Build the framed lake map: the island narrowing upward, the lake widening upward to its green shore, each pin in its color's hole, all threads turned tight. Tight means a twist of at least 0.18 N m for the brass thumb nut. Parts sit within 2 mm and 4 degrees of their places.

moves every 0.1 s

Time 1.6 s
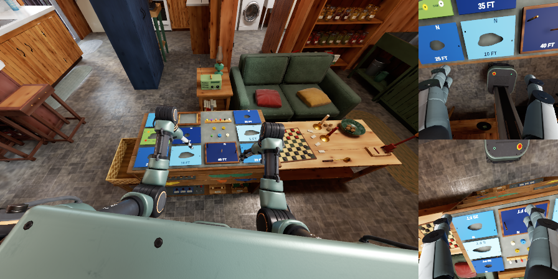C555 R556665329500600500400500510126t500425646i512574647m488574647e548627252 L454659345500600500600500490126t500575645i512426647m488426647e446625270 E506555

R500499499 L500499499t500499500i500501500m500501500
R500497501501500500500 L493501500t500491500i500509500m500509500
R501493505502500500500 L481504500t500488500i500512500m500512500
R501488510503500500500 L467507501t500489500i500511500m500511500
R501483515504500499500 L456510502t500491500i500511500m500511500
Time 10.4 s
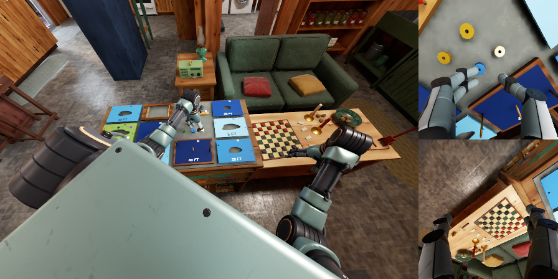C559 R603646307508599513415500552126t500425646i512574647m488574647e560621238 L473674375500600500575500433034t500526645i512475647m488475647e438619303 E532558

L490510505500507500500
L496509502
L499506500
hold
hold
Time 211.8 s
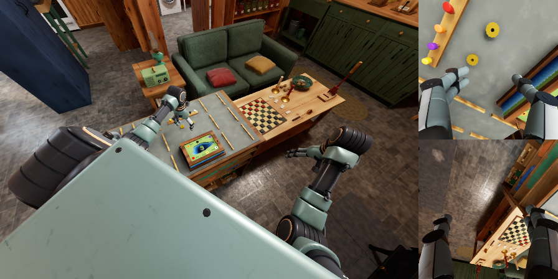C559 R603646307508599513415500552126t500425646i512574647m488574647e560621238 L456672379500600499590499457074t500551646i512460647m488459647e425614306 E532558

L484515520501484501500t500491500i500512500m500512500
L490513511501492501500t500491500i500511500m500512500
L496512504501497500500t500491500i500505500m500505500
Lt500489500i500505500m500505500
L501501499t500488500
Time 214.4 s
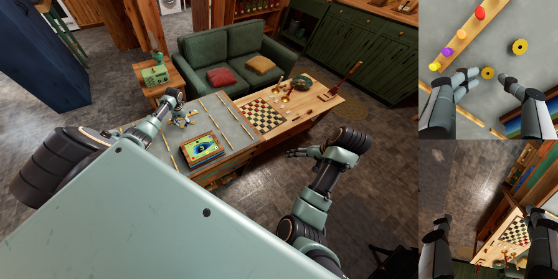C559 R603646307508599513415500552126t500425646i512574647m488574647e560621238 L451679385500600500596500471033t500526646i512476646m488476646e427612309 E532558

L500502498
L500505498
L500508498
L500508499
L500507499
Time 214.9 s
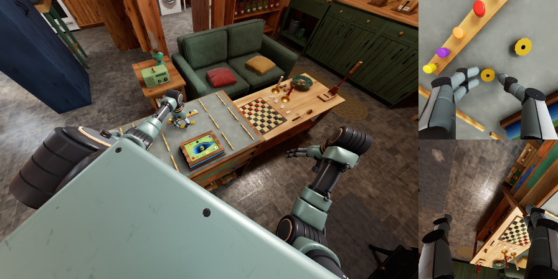C559 R603646307508599513415500552126t500425646i512574647m488574647e560621238 L451682385500600500596500471033t500526646i512476646m488476646e428613309 E532558

L500504499
L501502499
hold
hold
L500499498t500496500i500504500m500504500
Lt500495500
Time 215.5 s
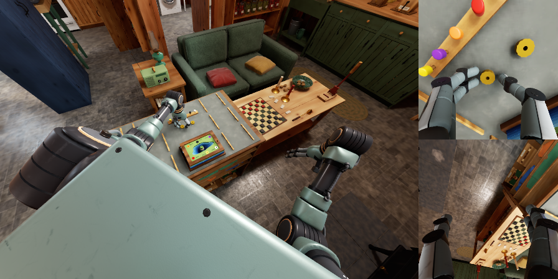C558 R603646307508599513415500552126t500425646i512574647m488574647e560621238 L451684385500600500596500471032t500525646i512476646m488476646e429613309 E532558

Lt500495500i500504500m500505500
Lt500494500i500504500m500505500
Lt500494500i500504500m500505500
Lt500494500i500504500m500505500
Lt500494499i500504500m500505500
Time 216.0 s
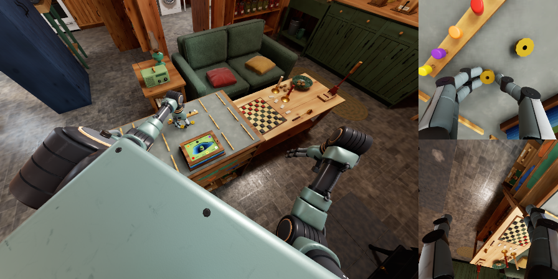C558 R603646307508599513415500552126t500425646i512574647m488574647e560621238 L451684385500600500596500471020t500519646i512482646m488483647e429613309 E532558

Lt500498499i500501500m500501500
Lt500494498i500503499m500503499
Lt500490496i500506498m500506498
Lt500487495i500508497m500508497
L500499499
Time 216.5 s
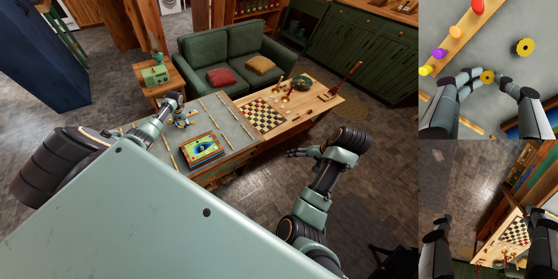C558 R603646307508599513415500552126t500425646i512574647m488574647e560621238 L451684385500600500596500471017t500517645i512483646m488484647e429613309 E532558

Li500508497m500508497
hold
hold
L500487499
L500474499
L500460499
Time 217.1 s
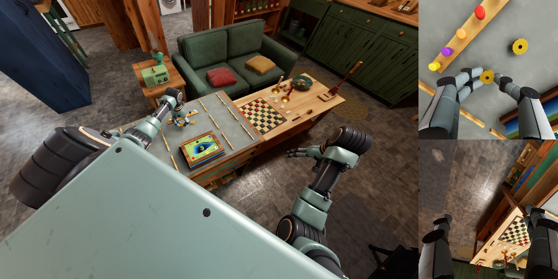C559 R603646307508599513415500552126t500425646i512574647m488574647e560621237 L451677384500600500596500471017t500517645i512483646m488484646e427613309 E532558

L501455496500499500500
L504461481500495500500
L506475463500489500500
L508488450499481500500
L510494447499476500500
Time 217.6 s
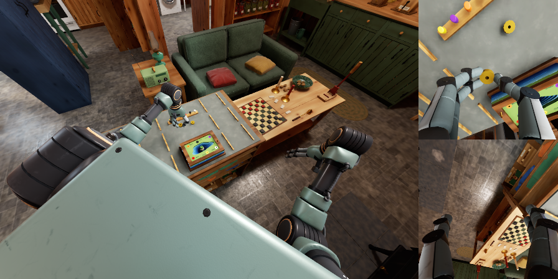C558 R603646307508599513415500552126t500425646i512574647m488574647e560621238 L454664370500600500599500490017t500517645i512483646m488484646e415611303 E532558

L510497446499474500500
L510497446500472500500
L510497447500472500500
L510498450499473500500
L508498457499478500500
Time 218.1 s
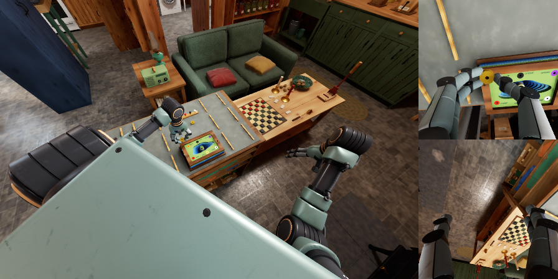C558 R603646307508599513415500552126t500425646i512574647m488574647e560621238 L459663344500600500593500536017t500517645i512483646m488484646e405613289 E532558

L506498465499483500500
L505500476500491499500
L503502484
L501502492
hold
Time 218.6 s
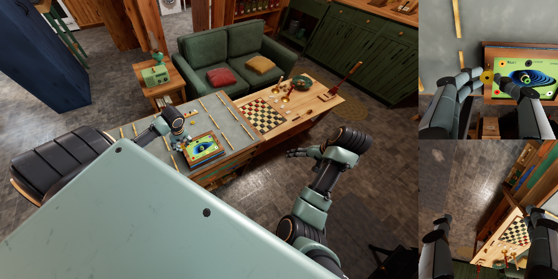C558 R603646307508599513415500552126t500425646i512574647m488574647e560621238 L461664335500600500589500546017t500517645i512483646m488484646e403614281 E532558

hold
hold
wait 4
L499500505
L497502510
L498503509
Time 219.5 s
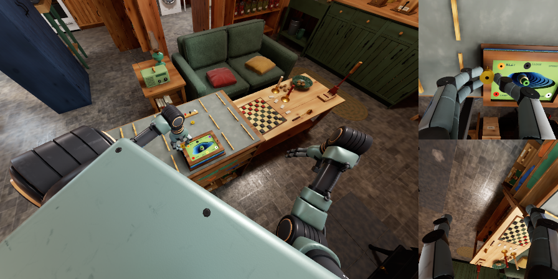C558 R603646307508599513415500552126t500425646i512574647m488574647e560621238 L461664338500600500589500546017t500517645i512483646m488484646e403614283 E532558

L499503503
L500502499
L500502498
L500501499
hold
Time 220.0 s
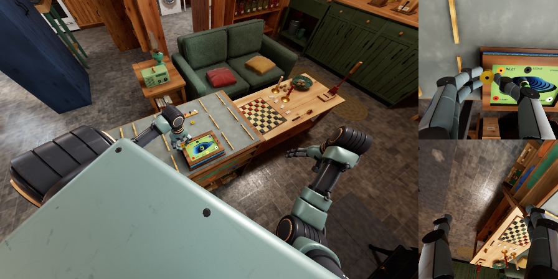C558 R603646307508599513415500552126t500425646i512574647m488574647e560621238 L460666339500600500589500546017t500517645i512483646m488484646e404614282 E532558

Lt500490496i500509497m500509496
hold
L500499499
L500501499
L500503498
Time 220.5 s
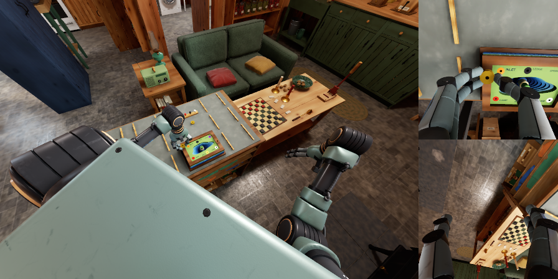C558 R603646307508599513415500552126t500425646i512574647m488574647e560621238 L460666339500600500589500546017t500517645i512483646m488484646e404614282 E532558

L500504498
L500503499
L500502499
L500501499
hold
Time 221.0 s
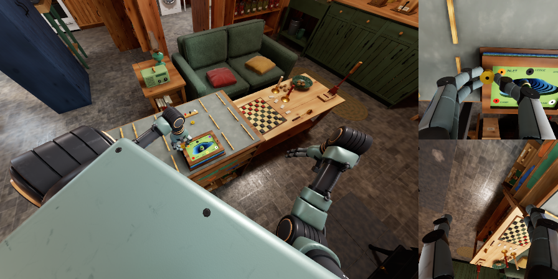C558 R603646307508599513415500552126t500425646i512574647m488574647e560621238 L460668339500600500589500546017t500517645i512483646m488484646e405615281 E532558

L500499499
hold
hold
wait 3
L500499499500522500500
L501499499500543500500
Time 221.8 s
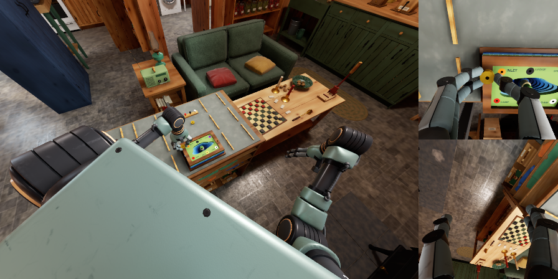C558 R603646307508599513415500552126t500425646i512574647m488574647e560621238 L460668339500600500593500537017t500517645i512483646m488484646e405615281 E532558

L501499499500555500500
L500499499500556500500
L500499499500556500500
L500499499501556500500
L500499499501555500500
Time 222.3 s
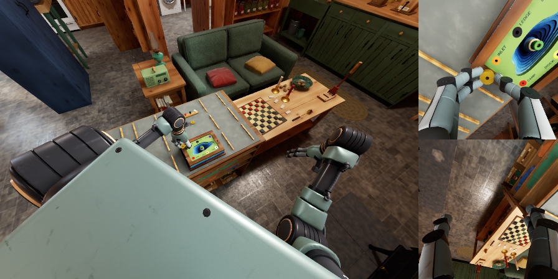C558 R603646307508599513415500552126t500425646i512574647m488574647e560621238 L460668338500600500583500444017t500517645i512483646m488484646e405615281 E532558

L500499499500555500500
L500499499500557500500
L500499499500556500500
L500499499500556500500
L500499499500556500500m500508498
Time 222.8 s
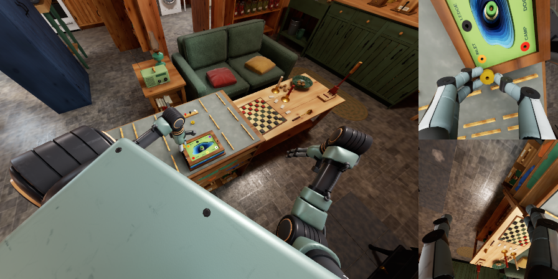C558 R603646307508599513415500552126t500425646i512574647m488574647e560621238 L460668338499600500500500400017t500517645i512483646m488484646e405615281 E532558

L501499499500555500500
L501499499500555500500
L501499499500557500500
L500499499500556500500
L500499499499557500500
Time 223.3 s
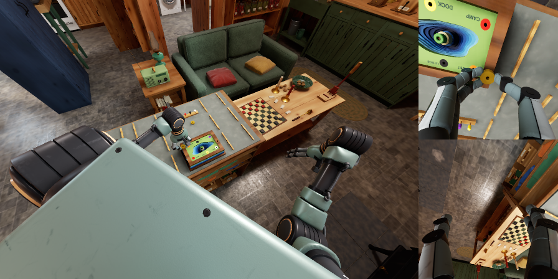C558 R603646307508599513415500552126t500425646i512574647m488574647e560621238 L460668339500600501418500443017t500518645i512484646m488485646e405615281 E532558

L501499499499557500500
L501499499500556500500
L501499499500556500500
L500499499500555500500
L501499499500555500500
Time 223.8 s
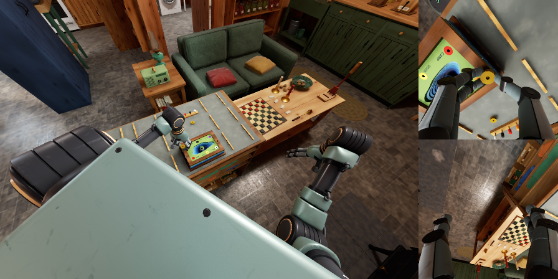C558 R603646307508599513415500552126t500425646i512574647m488574647e560621238 L460668339500600500407500537017t500518645i512484646m488485646e405615281 E532558

L501499499500556500500
L501499499500557500500
L501499499500556500500
L501499499500555500500
L501499499500556500500
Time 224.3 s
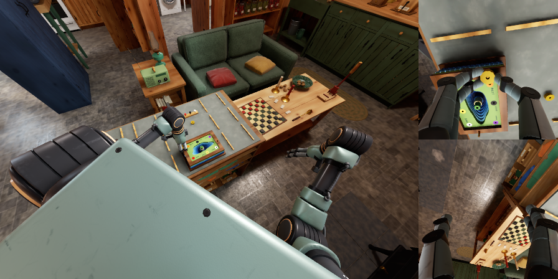C558 R603646307508599513415500552126t500425646i512574647m488574647e560621238 L460668339500600500479500598017t500518645i512484646m488485646e405615282 E532558

L501499499500556500500
L501499499500556500500
L500499499500552499500t500491497i500506498m500505498
L500499499500534499500t500497499i500502499m500502499
L500499499501514500500t500501500i500499500m500499500
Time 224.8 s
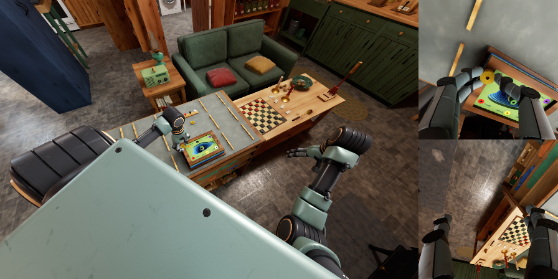C558 R603646307508599513415500552126t500425646i512574647m488574647e560621238 L460668339500600499561500579017t500518645i512483646m488484646e405615282 E532558

Lt500503500i500498500m500498500
Lt500504500i500497500m500497500
L500499499500500500500t500504500i500496500m500496500
Lt500505500i500494500m500493500
Li500496500
